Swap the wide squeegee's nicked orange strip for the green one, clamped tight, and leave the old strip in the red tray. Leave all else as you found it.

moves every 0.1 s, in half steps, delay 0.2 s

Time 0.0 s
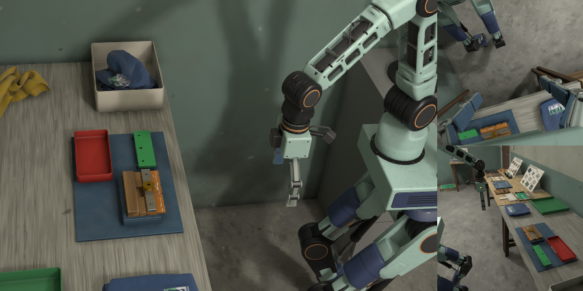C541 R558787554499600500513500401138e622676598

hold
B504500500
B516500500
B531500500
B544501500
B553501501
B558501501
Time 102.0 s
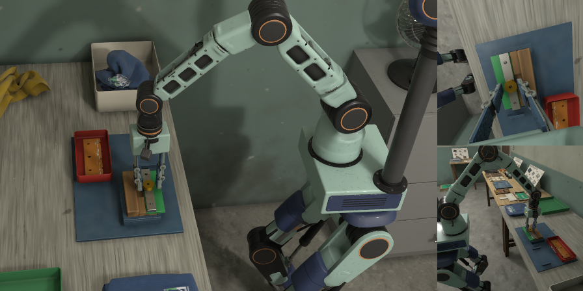C541 R473824587500600500410500457039e539696592

R500500500498390500500
R498500500500390500500
R500500500500388500500
R500500500500388498500
R502500502500390498500
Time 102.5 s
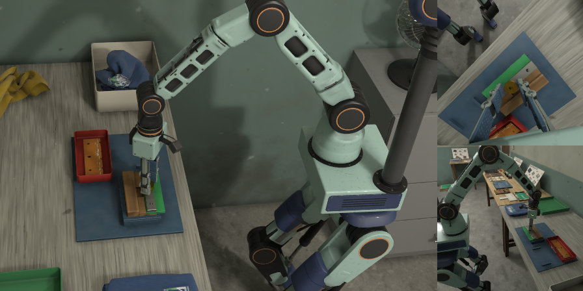C541 R473824587500600500503500400039e538695601

R500500500500390500500
R500500500498390500500
R500500500498390498500
R500500500500390498500
R500500500500390500500
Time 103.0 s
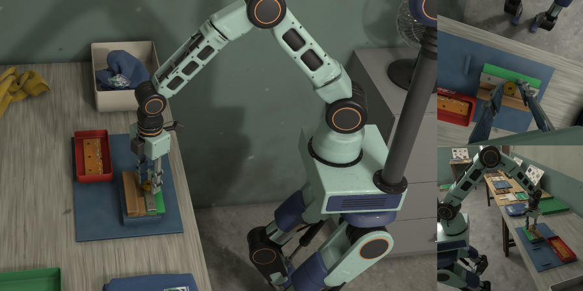C541 R473824587500600500588500452039e537697610

R500500500500390500500
R500500500498388500500e495514543
R500500500498390500500
R500500502500390498500
R500500500500388498500
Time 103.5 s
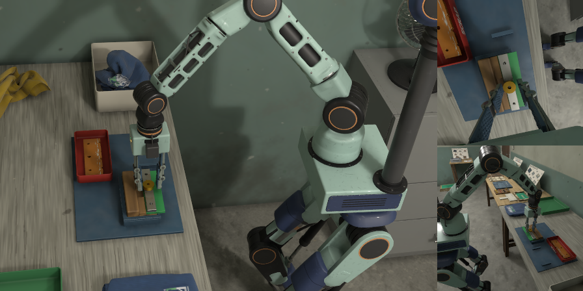C541 R473824587500600500585500552039e535700620

R500502498498390500500
R500500500498390500500
R502500500500398500500
R500500500500436500500
R500500500500478500500
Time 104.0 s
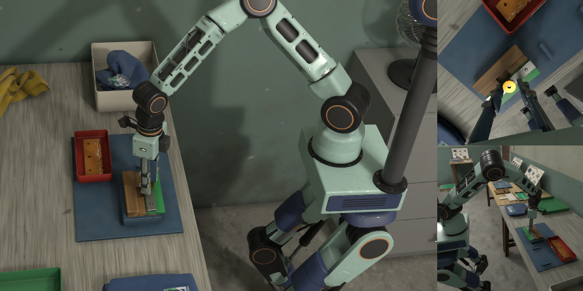C541 R473824587500600500510500599039e534705630

R500500500500496500500
R500500500500500500481
hold
hold
hold
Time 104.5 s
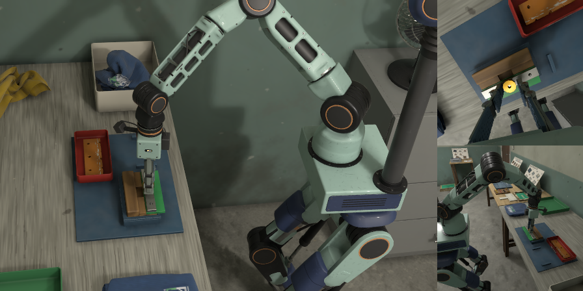C541 R473824587500600500500500600030e534706631

hold
hold
R500500500500508500500
R500500500500546500500
R500500500500588500500
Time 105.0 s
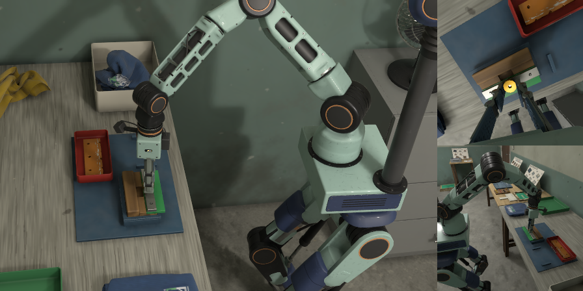C541 R473824587500600500502500600029e534706630

R500502500500608500500e505484471
R500502502502610500500
R500502502502610500500
R501502504502610500500
R503502504502610500500
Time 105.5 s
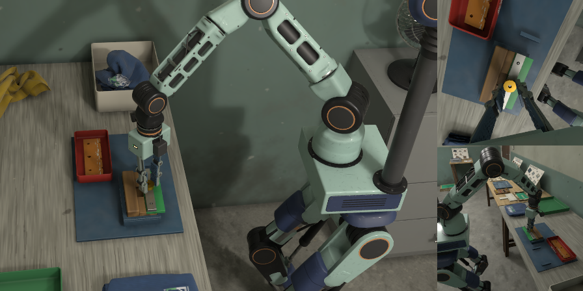C541 R473824586500600499582500557029e535701622

R503502504502610500500
R503502504502610500500
R503502504502610500500
R503502504502610500500
R503502504504610499500
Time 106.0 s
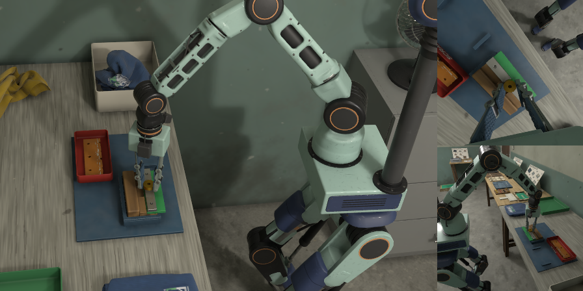C541 R473824587499600499586500449029e537698612

R505502503504612497500
R504502501502610498500
R504502501502608500500
R506502501502610498500
R506502499502610498500
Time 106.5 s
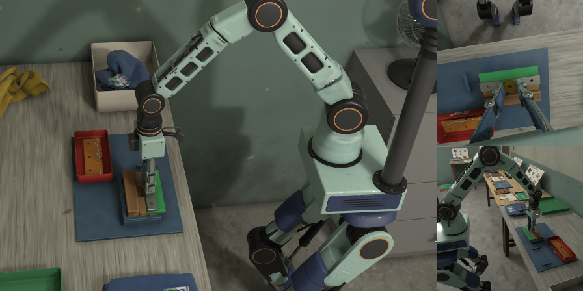C541 R473824587499600499510499401029e538696602

R506502499502612498500e503500469
R506502499502610498500
R504502497502608498500
R504502497502608498500
R504502497502610498500
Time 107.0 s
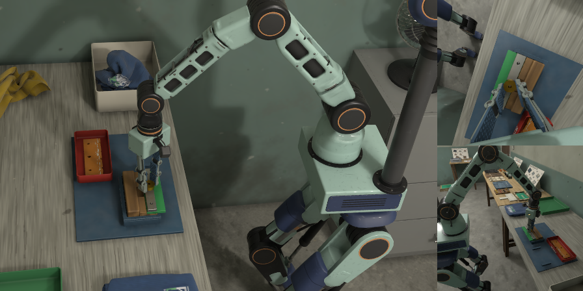C541 R473824587499600500419499441029e539696594

R502502498500610498500
R502502498500612498500
R502502498502610498500
R500502498502610498500
R500502498500608498500
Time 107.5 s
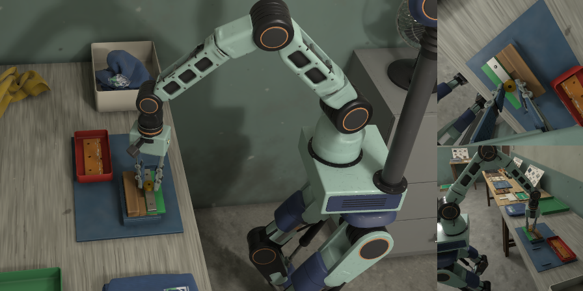C541 R474824587500600500413500549029e541697584

R498502498500610500500
R498502498500610500500
R498502498500604500500
R498502500500570500500
R498502500500532500510
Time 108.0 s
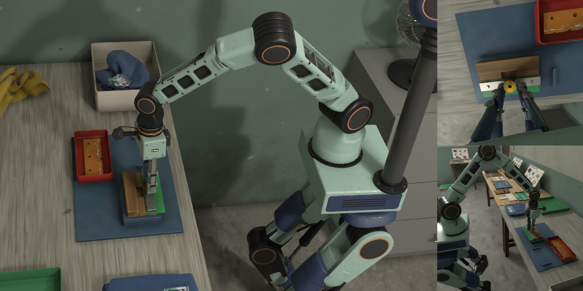C541 R474824587500600500492500600029e542700574

R498502500500510500500
hold
hold
hold
hold
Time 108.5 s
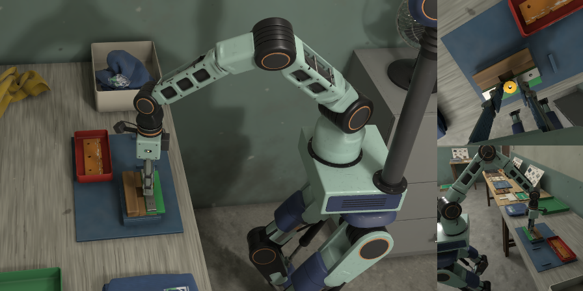C541 R473825587500600500500500600039e541700572

hold
R500500500500454500500
R500500500500408500500
R500498502500390500500
R502500500500390500500
R500500500500388500500
R500500500500390500500
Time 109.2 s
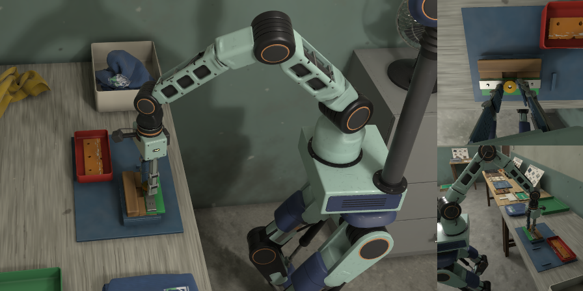C541 R473824587500600500431500573039e541698579

R500500500500388500500e493490544
R500500500498390498500
R500498502498390498500
R500500500500390500500
R500500500500388500500
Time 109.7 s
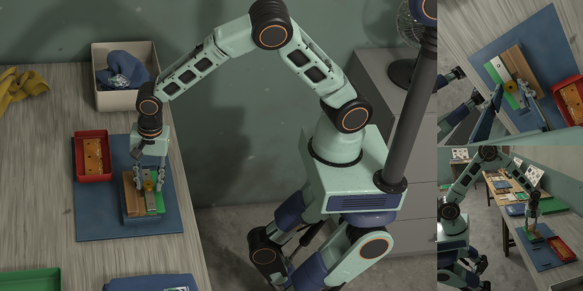C541 R473824587500600500401500487039e539696590

R500500500500390500500
R500500500498390500500
R502500500498390498500
R500500502500390498500
R500500500500390500500
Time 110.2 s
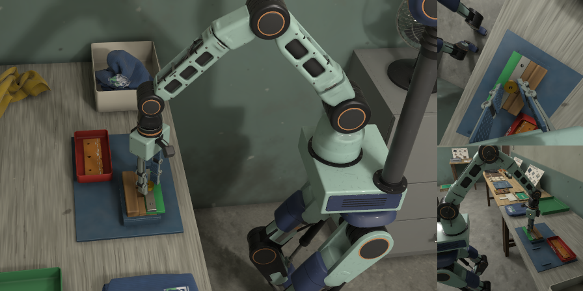C541 R473824587500600500462500408039e538695599

R500500500500390500500
R500500500500390498500
R500500500498390498500
R500500500498390500500
R502500500500390500500
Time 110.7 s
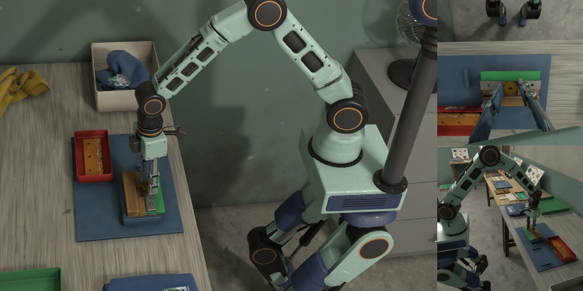C541 R473824587500600500561500421039e537697608

R502500500500390500500
R500502500500388498500
R500500500500390498500e493518544
R498500500498388500500
R500500502498390500500
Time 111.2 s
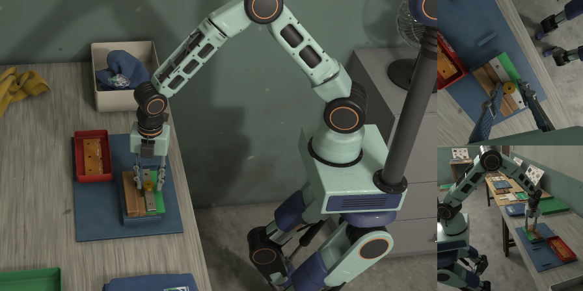C541 R473824587500600501597500523039e535700618

R500500500500390500500
R500502498500390498500
R500500500500388498500
R500500502498398500500
R500500500498436500500
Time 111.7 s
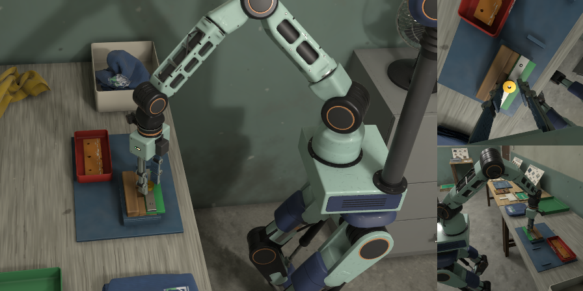C541 R473824587500600500538500592039e534705628

hold
hold
R502500500500500500481
hold
hold
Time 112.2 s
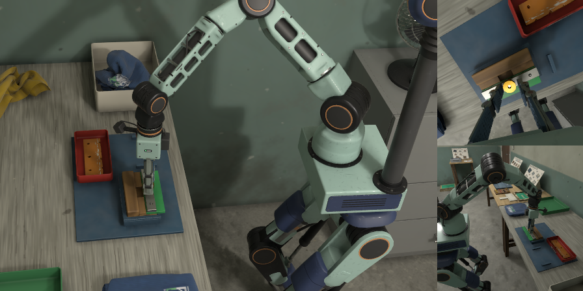C541 R473824587500600500500500600039e534706631

hold
hold
hold
hold
hold
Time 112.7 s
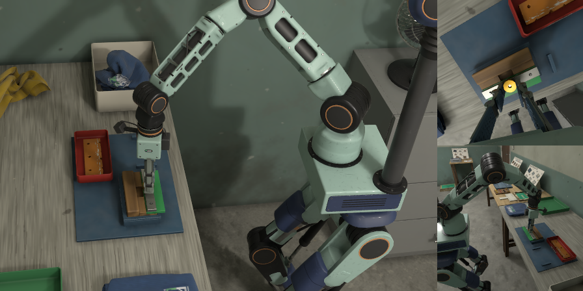C541 R473824587500600500500500600029e534706631

R500502500500546500500
R500502500500594500500
R500502500502612500500
R500502502502612500500
R500504502502610500500
R501504504502612500500
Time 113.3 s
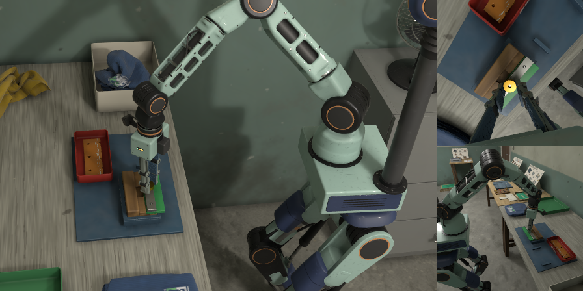C541 R473824587500600499561501579029e535702624

R501504504502610500500
R503504504502610500500
R503504504502610500500
R503504504502610500500e503492467
R503504504502612498500
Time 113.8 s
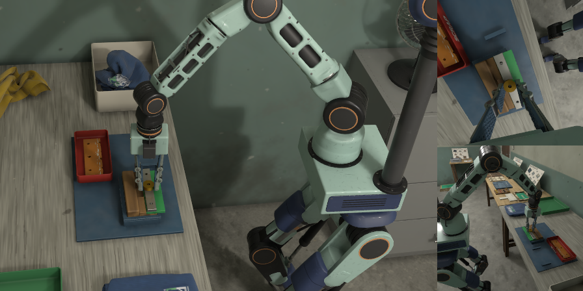C541 R473824586500600499599500488029e536698614

R503504504502612498500
R505504503502610498500
R505504503502610498500
R504504501502610498500
R506504501502610498500
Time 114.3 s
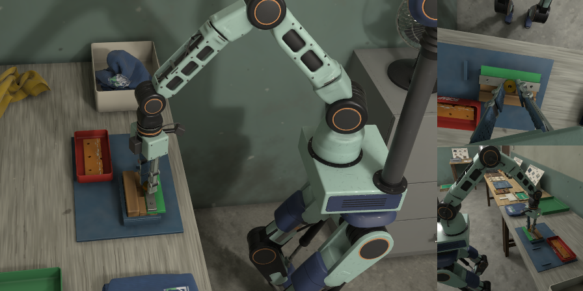C541 R473824587499600499539500408029e538696604

R506504499502612498500
R506504499502610498500
R506504497500610498500
R506504497500610498500
R504504497500610498500
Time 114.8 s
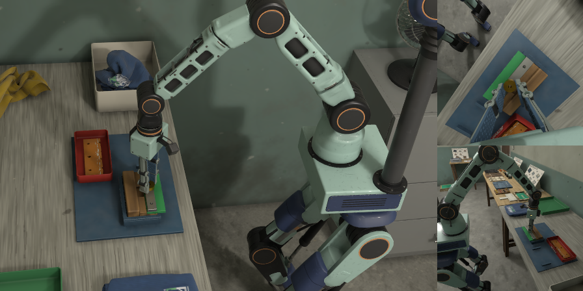C541 R473824587499600500440499420029e539695595

R503504495500610498500
R503504495500610498500
R502504498500610498500
R502504498500610498500
R499504496500610498500e499510468
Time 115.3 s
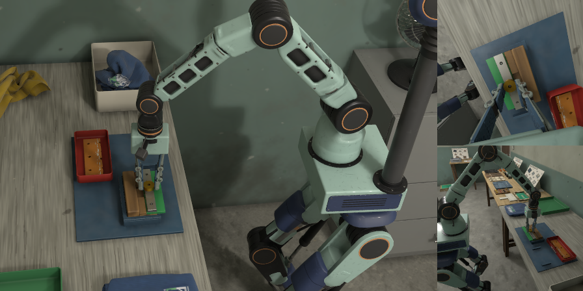C541 R473824587499600500402499522029e540697585

R499504496500610498500
R498504498500606498500
R500504498500586498500
R498504498500564498500
R498504500500554500500
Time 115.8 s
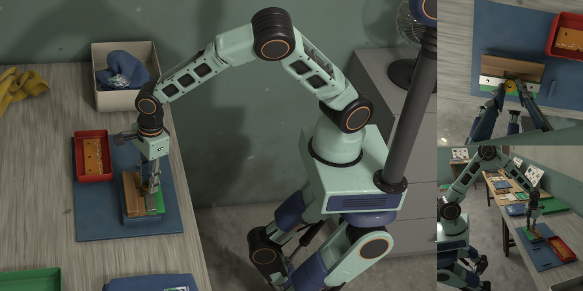C541 R474825587500600500463500593029e541699576

R498504500500552500500
R498504500500554500500e501516469
R498504500500550500500e503522457
R498504500502532500500
hold
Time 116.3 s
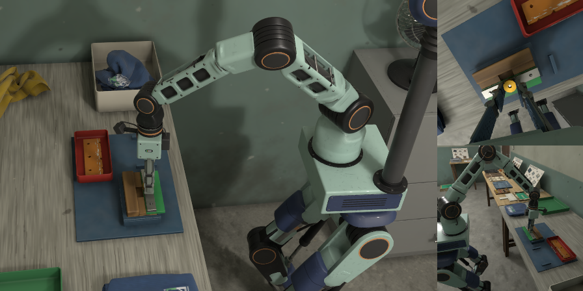C541 R474825587500600499507501600029e542702569

hold
R500500500500500500500
hold
hold
hold
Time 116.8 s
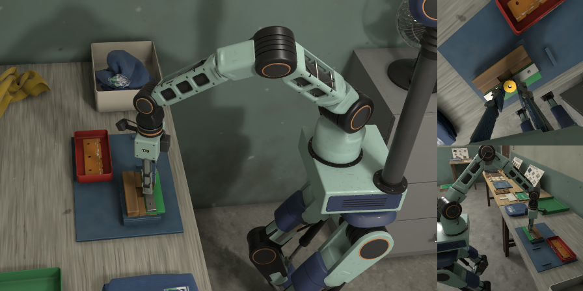C541 R474825587500600500515500599029e542703567

R498500500500500500515
hold
hold
R502502500
R502500500
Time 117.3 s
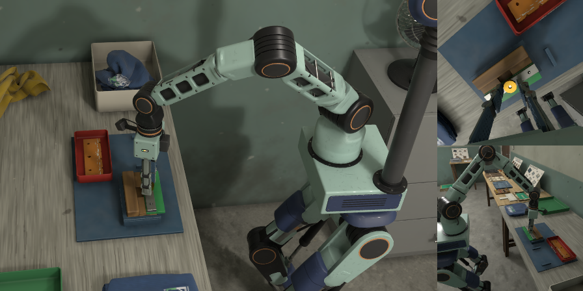C541 R473825587500600500515500599044e542703567

R502492500500502500500e505500491
R500480502e511500482
R500456502500502500500e520492485
R498432500e530486485
R500422500e531480489
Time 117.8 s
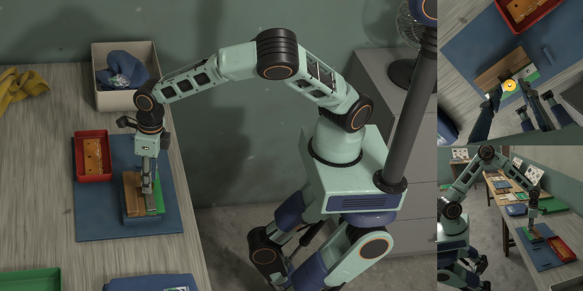C541 R474820587500600500516500599044e544702565

R500428498
R500448500
R500466500
R500484500
hold
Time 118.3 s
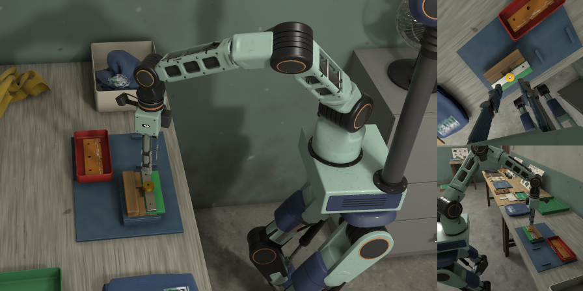C541 R474803587500600500516500599044e551697564

hold
hold
hold
hold
hold
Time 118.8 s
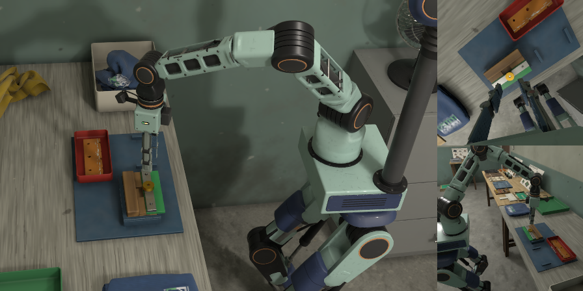C541 R474803587500600500517500599044e551697565

hold
hold
hold
hold
hold
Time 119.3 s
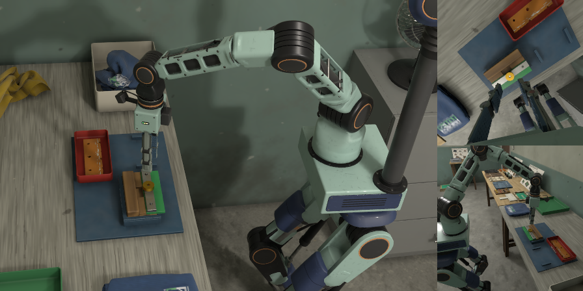C541 R474803587500600500516500599044e551697565

done
